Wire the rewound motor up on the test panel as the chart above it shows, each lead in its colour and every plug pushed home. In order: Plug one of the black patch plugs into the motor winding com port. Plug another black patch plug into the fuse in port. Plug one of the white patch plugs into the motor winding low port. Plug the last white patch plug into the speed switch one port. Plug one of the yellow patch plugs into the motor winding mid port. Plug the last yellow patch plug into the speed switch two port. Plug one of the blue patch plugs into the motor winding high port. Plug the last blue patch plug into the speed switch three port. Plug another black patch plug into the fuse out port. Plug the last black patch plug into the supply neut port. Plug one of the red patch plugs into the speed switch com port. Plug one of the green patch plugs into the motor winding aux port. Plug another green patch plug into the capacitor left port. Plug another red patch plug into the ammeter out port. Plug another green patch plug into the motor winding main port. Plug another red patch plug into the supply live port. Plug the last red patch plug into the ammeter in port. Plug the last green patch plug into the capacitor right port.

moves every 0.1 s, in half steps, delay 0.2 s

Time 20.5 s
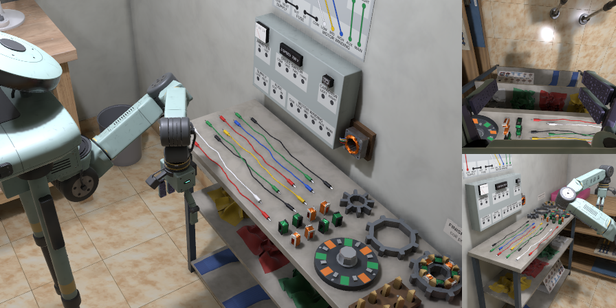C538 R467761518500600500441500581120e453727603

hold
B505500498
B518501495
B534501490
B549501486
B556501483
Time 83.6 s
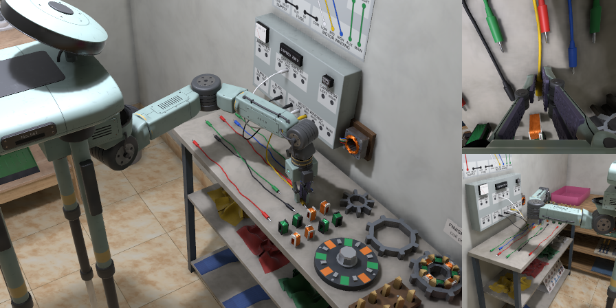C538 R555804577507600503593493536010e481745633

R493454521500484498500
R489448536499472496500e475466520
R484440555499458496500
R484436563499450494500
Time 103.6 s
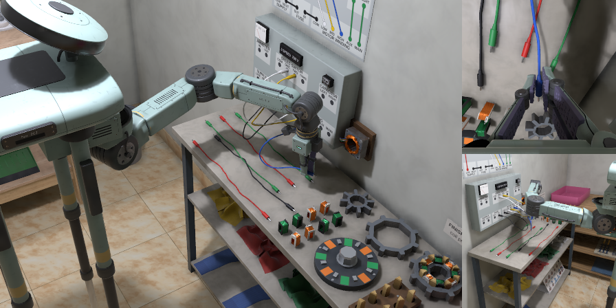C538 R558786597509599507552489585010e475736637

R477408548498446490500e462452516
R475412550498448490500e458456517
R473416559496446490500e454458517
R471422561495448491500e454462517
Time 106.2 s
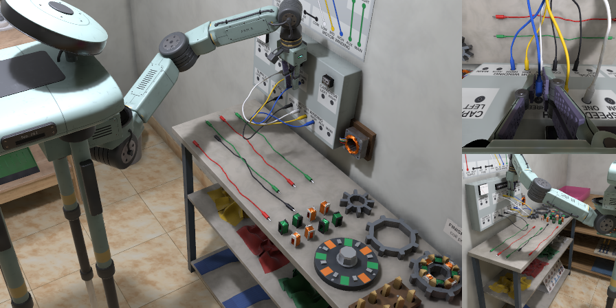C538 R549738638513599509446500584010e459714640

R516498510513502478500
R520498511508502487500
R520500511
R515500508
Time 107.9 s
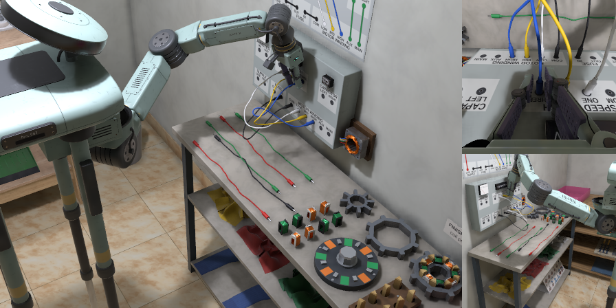C538 R551738639529594518446500584019e451714645

R490470489500502500500
R485458466505510503500
R481460442511522506516
R483474416516536510500e507470479
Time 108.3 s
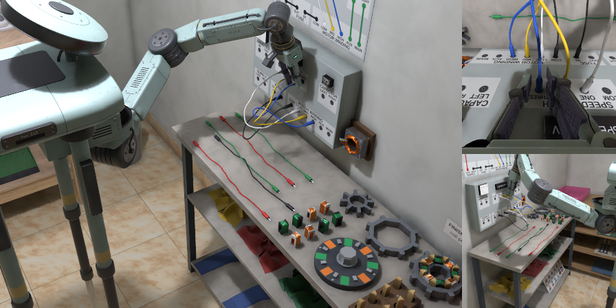C538 R549734637529594518447500585024e450711644

R489498403518544511500e515478479
R499530405516548514500e528498484
R506558410513552516500e539516490
R506580422507550519500e538530496
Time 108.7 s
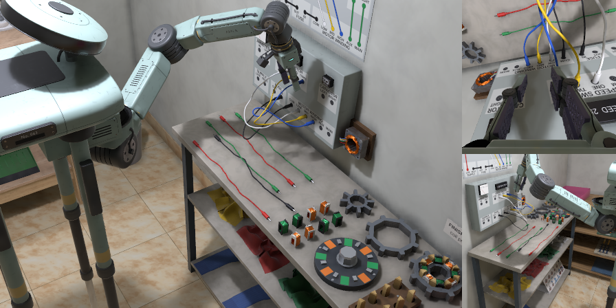C538 R546730623528594521466489593040e452707641

R498590425505548519500e535536501
R493598428505548519500e533542503
R491600429503550518500e533546503
R491600433501548518500e535548501
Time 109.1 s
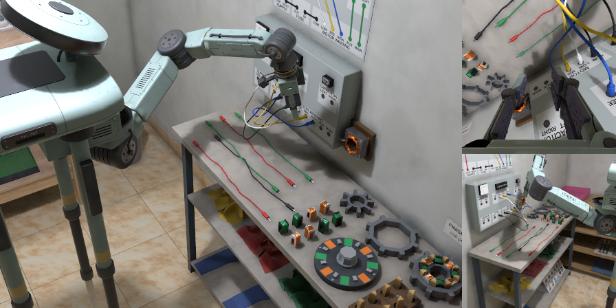C538 R547744606524595519502480598040e459712639

R492598434499548518500e538550496
R493596432499548516500e539550492
R493598430499550516500e539554490
R492596434498550514500e539554488
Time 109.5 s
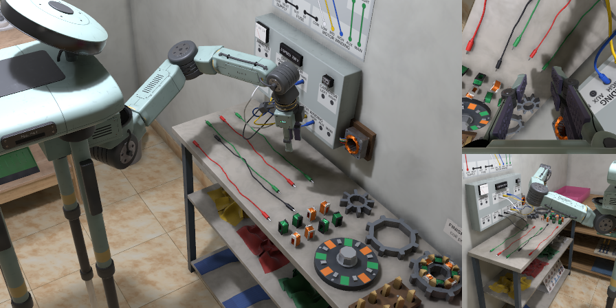C538 R545765592517598514538481591040e466722639

R492594438496546515500e536552486
R494580446496540511500
R495564456495532509500
R498544472497520505500
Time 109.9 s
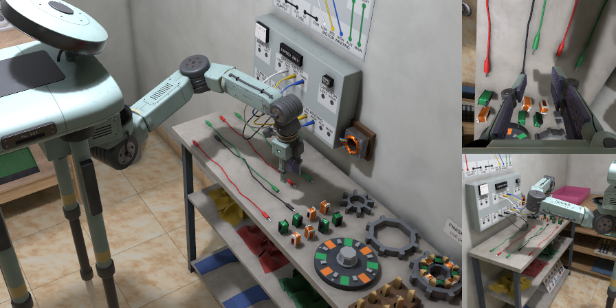C538 R544787577508599507571489570040e476735636

R497530482499512504500
R499516492
R500506498500502500500
hold
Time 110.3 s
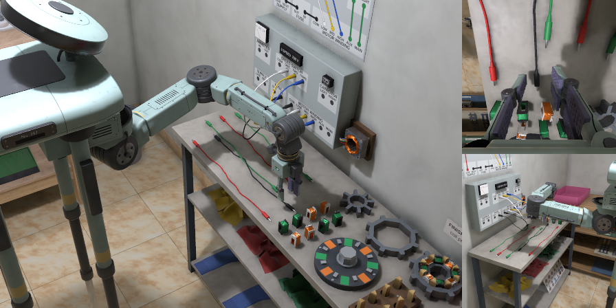C538 R543795571505600505580493559040e479739634

hold
R502512498498494500480
R503526495498490500500
R504536497500492500500e502510500
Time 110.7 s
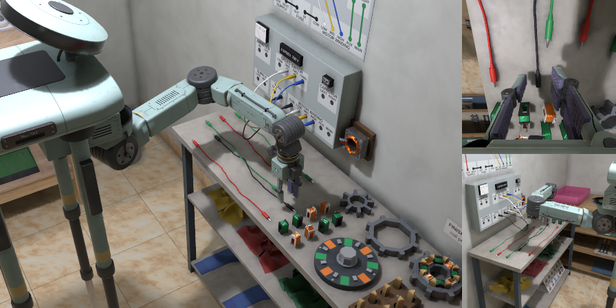C538 R543796571506600505580493559040e478739635

R502532500
R500524502
R500518500
R500512500
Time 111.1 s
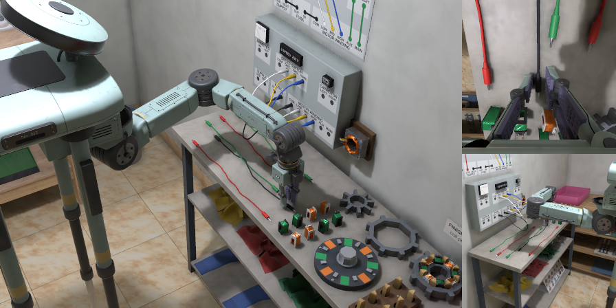C538 R544802571505600504578493563020e479742634

hold
R500502500500500500481
hold
hold
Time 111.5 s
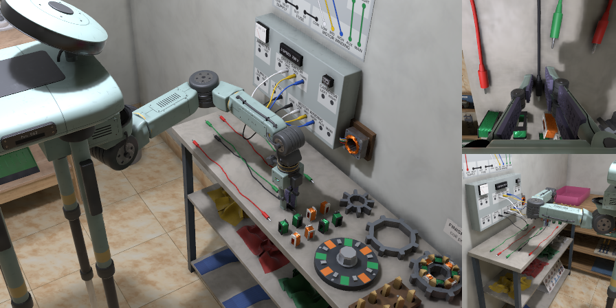C538 R544804571506600504578493563019e479743634

hold
hold
hold
hold
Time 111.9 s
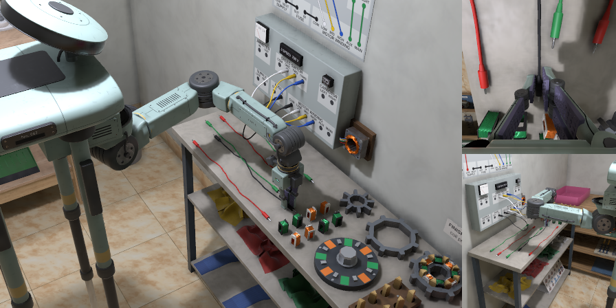C538 R544804570505600504578493563011e479743634

hold
R498486500500496500500
R494472503500492500500
R485464506500480498500
R474468512497468496500
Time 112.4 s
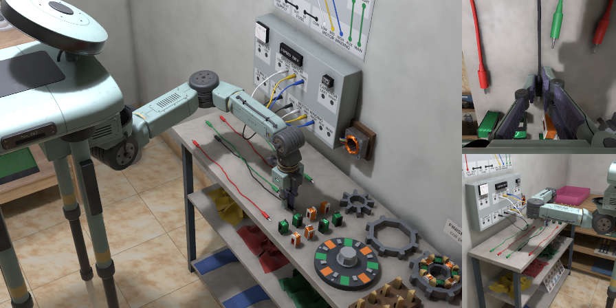C538 R544803571506600504576493564010e479742635

R461470520497456494500e466480528
R452468532497448494500e453474536
R442466543497446494500e438474544
R432466555495446495500e423478551
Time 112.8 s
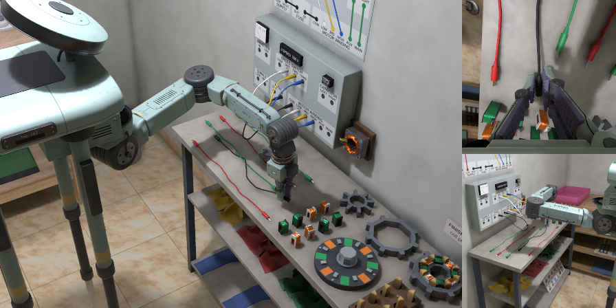C538 R539797573507600504562492578010e474739638

R423466567495450495500e405480555
R419466575495452495500e393484553
R416466582497456494500e380488551
R415466590497458494500e370496547
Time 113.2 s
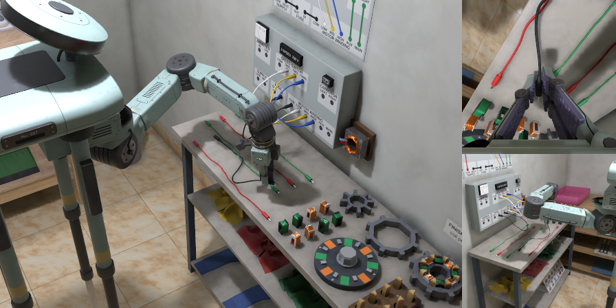C538 R525790584511599505528492596010e459734648

R415466592497462494500e362498538
R418468594495466495500e358504526
R423470601495468497500e359508516
R434472608497470496500e371516506
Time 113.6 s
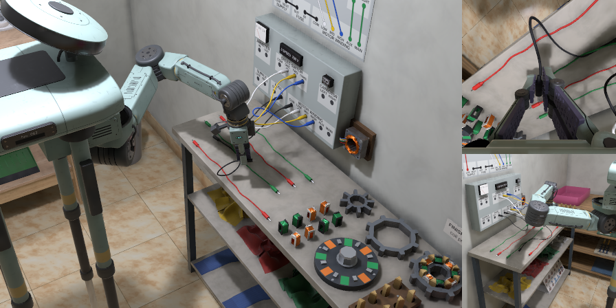C538 R508783601514599506499494600010e433733657

R453474617497470496500e392518499
R477478623495472497500e420514494
R506480627496474501500
R531482623496476501500
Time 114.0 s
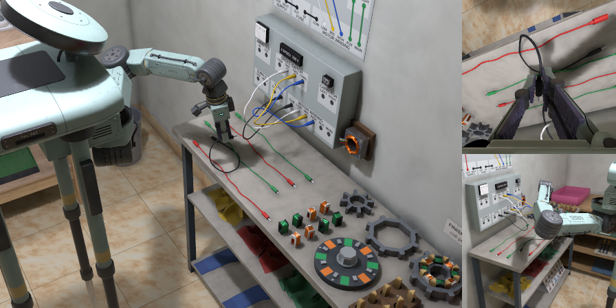C538 R494777622517598507477498597010e406736659

R560480610496476503500
R578480599498478502500e571478503
R594476584501480504500e593470500
R598476570501484504500e600472494
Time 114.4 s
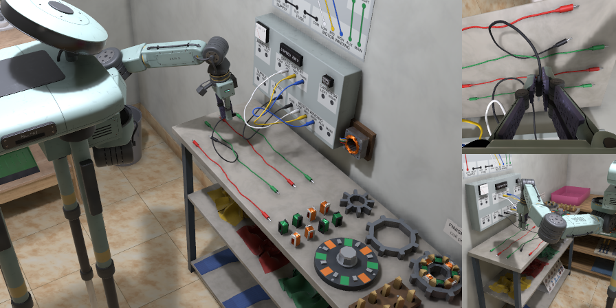C538 R499773647515599505460502591010e404737659

R594480554501488504500e598478491
R577486539502492502500e577482488
R555490526
R535494517502498500500
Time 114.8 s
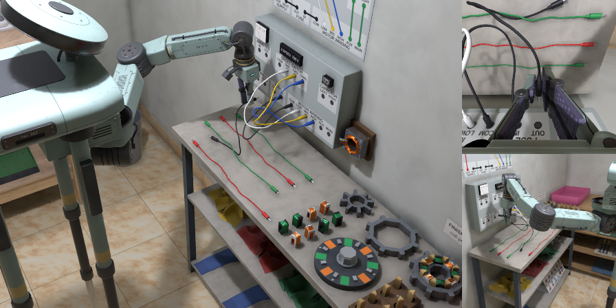C538 R517768662511599505449501586010e424732659

R520498509
hold
hold
hold
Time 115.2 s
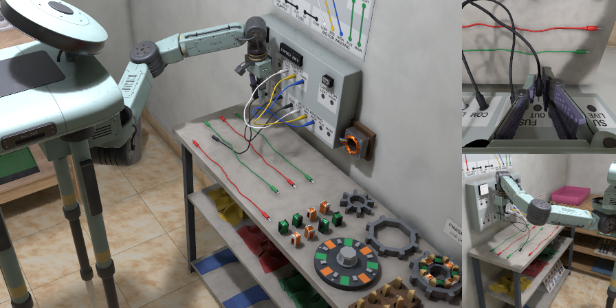C538 R525767666510599506446500584010e432730657

hold
hold
R509500505500498500500
R517500507502496498500
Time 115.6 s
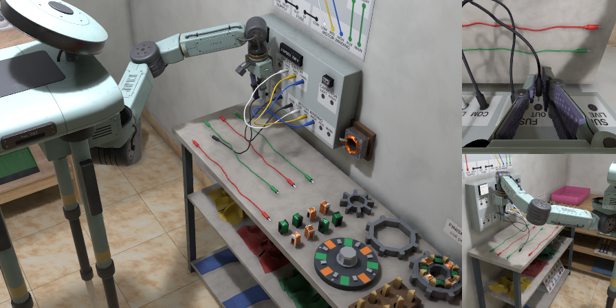C538 R526767666510599506447500585010e432730657

R522500509
R518500509
R514496510503500495500
R509494509508500489500
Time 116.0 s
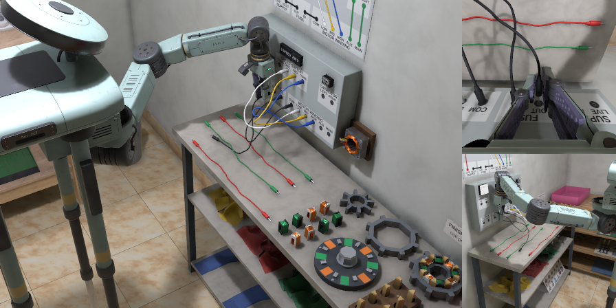C538 R528767667511599507445500584010e435730656

R511494506511500482500
R515496508511500480500
R518496509510500484500
R522498513506500489500
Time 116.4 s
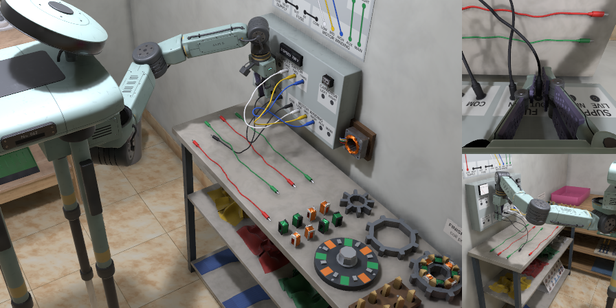C538 R530767669516598511445500584010e433731657

R520498511
R511498506
R504498501e488492500
R500498498e484492500
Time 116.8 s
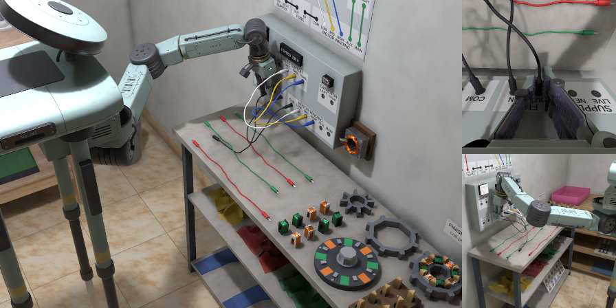C538 R532766670521597514445500583011e432732657

R498498498e488498502
hold
hold
hold
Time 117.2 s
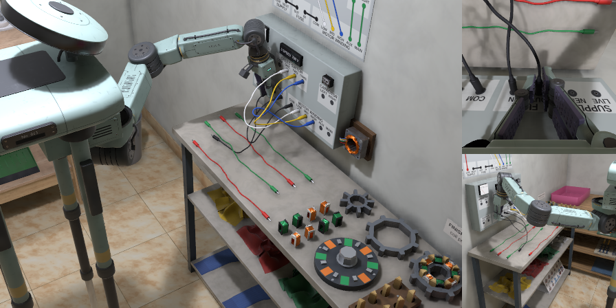C538 R532766670523596515445500583010e430731658

R500498498500500500510
R500498498500500500508
hold
hold
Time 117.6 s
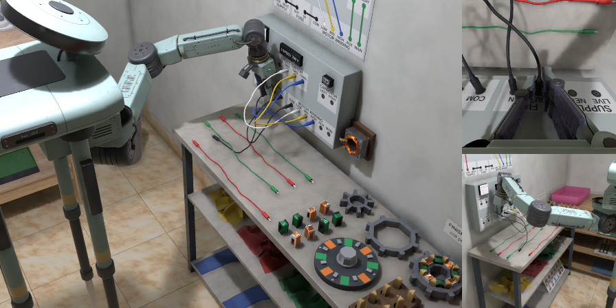C538 R532766669523596515445500583014e430731658

R498498500502500500505
R494484499
R490470498500498498500
R474464500493486497500
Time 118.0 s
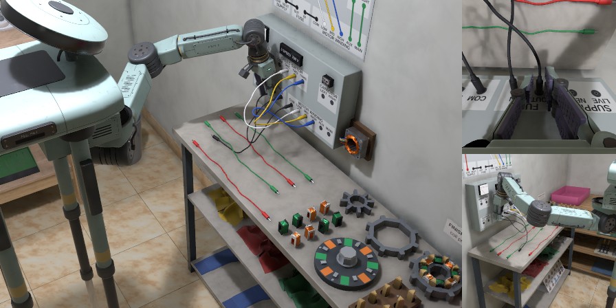C538 R532766669523596515445500583019e430731658

R458466505490472498517
R441474509485458496500e454486501
R433484512483450497500e446492502
R427496513481444497500e440500503
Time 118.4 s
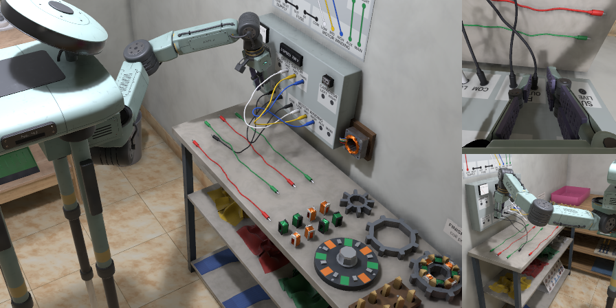C538 R526760670523596514437504578027e426729658

R431508511482444499500e444504503
R434522506484444499500e441506501
R439534499486442500500e445510500
R444546491486442502500e451514500
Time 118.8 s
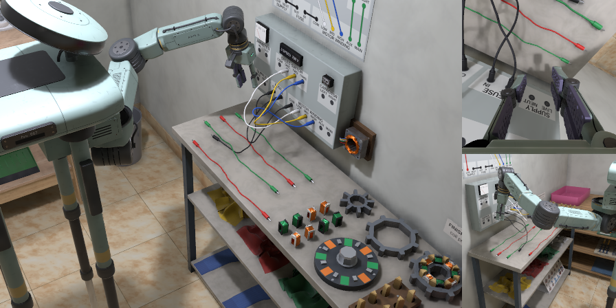C538 R511759672521597511411514544041e411729658

R451554483486444502500e455516499
R458560478486444502500e464520500
R461566472486444504500e465520499
R464568465488444504500e471518498
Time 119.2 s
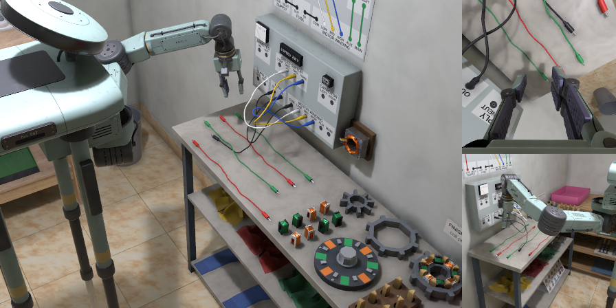C538 R501767670517598509402516509041e404731658

R468570461488442504500e473516498
R471568456491442505500
R475564455493448505500
R480556461495456505500
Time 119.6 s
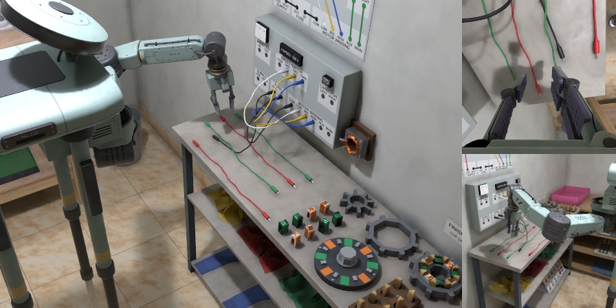C538 R493781663512599507406513468041e397735658

R485546466494464503500
R490534475496474503500
R494522487498484502500
R497512492498492500500
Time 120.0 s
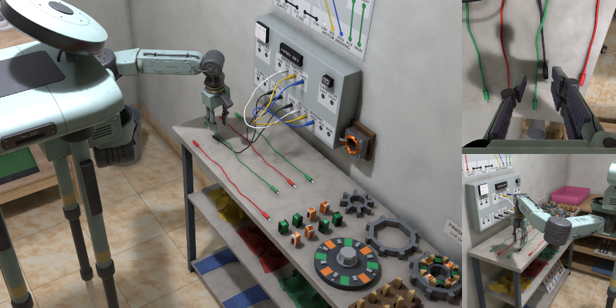C538 R489793655507600506421509439041e395738658

hold
hold
hold
R482506515500500502479e485498496
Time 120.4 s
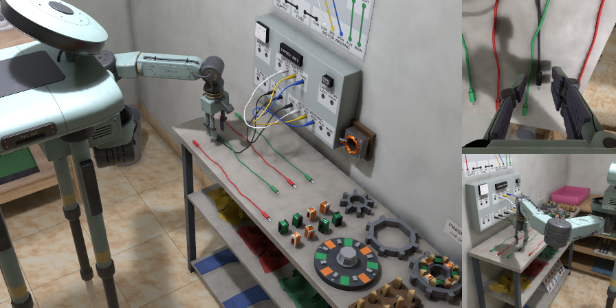C538 R488796653506600505426508433041e395739658

R466514528e464500491
R471518523
R489520510
R502526502500502500500
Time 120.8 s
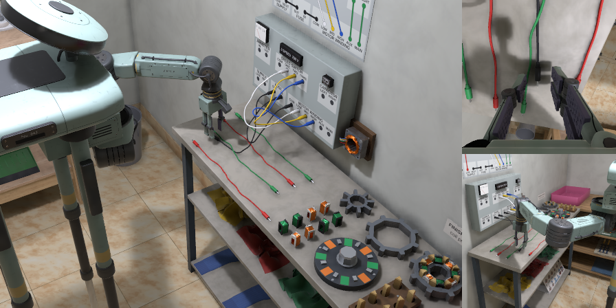C538 R484797657505600505426507433034e390739657

R502530502
R500524502
R500516500
hold
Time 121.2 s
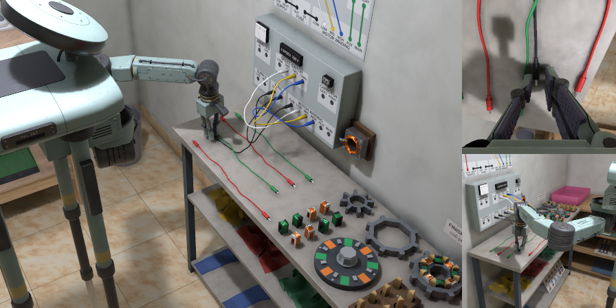C538 R484803657505600505426507434020e390742657

R502504500
R505502495
R511502490
R516502483
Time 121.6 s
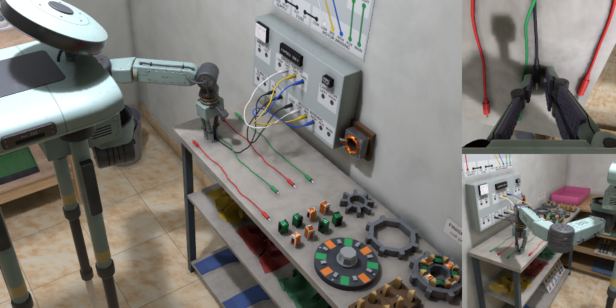C538 R484804657505600505426507434020e390743657

R519502479
R517502479
R514504484
hold
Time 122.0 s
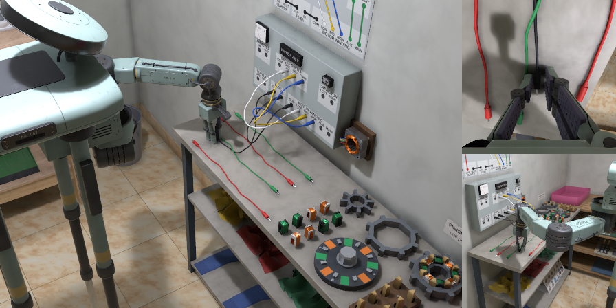C538 R486804655505600505425507434019e393743658

hold
hold
R502504500500500500481
hold
hold
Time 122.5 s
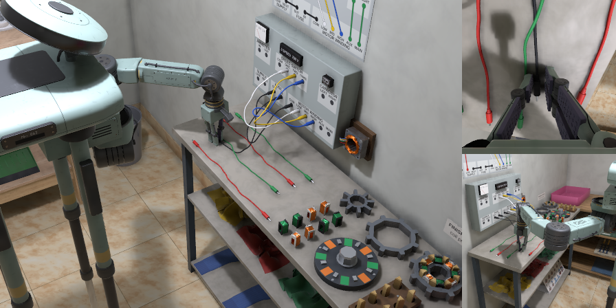C538 R488804653505600505425507434019e395743658

R502502500
hold
hold
hold
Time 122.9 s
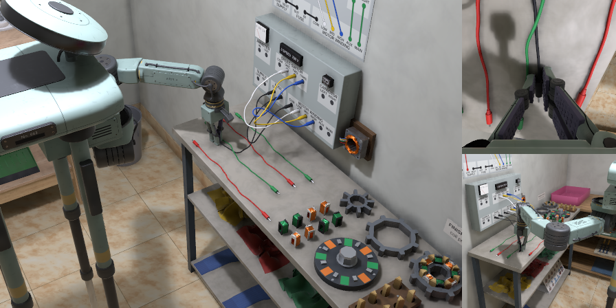C538 R488804652505600505425507434011e395743658

hold
R500486502500502500500
R501470504498506498500e495482497
R506456511498518498500
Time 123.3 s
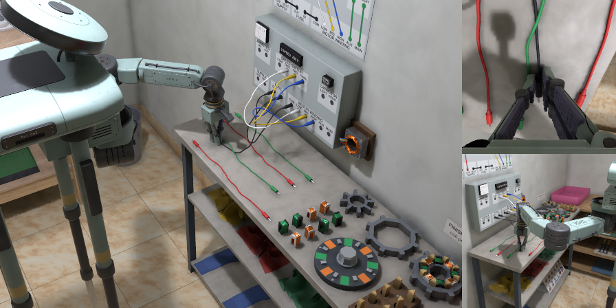C538 R488804652505600505425507434010e395743658

R511450520498532498500
R518448525500546498500
R524450527500554498500
R526454526504558499500
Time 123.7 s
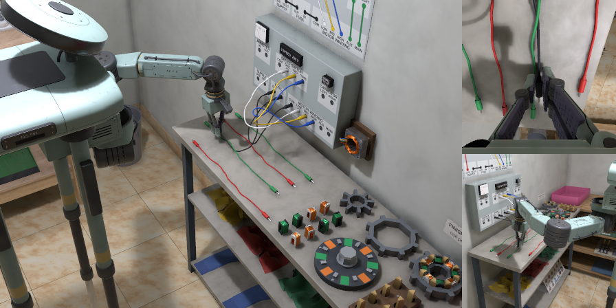C538 R490794656507600502413507451010e396740658

R528458526506558499500e529488504
R530464524508558499500e525484502
R530468524508558499500
R532468525508558499500
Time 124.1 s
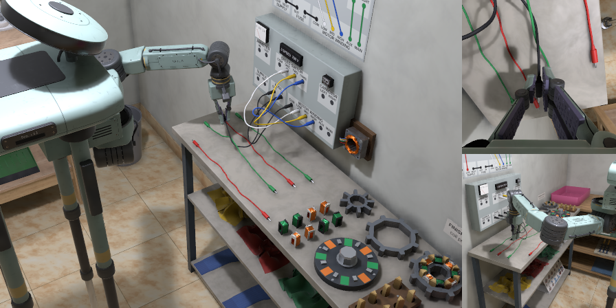C538 R495786661508600502402508484010e400739659

R532468525508558501500
R532468525510558500500e533488501
R534468525510558500500e532482499
R535466527508558501500
